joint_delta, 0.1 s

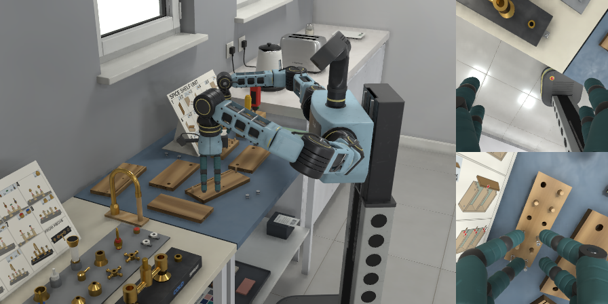R joints 103 89 -105 91 -89 88 5, 409 -524 927, 0 2 -100, -100 5 0, 15, tips 19 -16 131, 19 16 131, -19 16 131, -19 -16 131. L joints 129 57 -105 86 -70 109 -60, 473 329 1146, 0 0 -100, 0 -100 0, 112, tips 19 66 131, 19 -66 131, -19 -66 131, -19 66 131. Torso joints 670. Base. Camera 470 1685 1869, -3 -90 -43, -100 4 0

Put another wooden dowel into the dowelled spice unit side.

R462499483411500447421501i500500500m500500500r500499500 B500500500
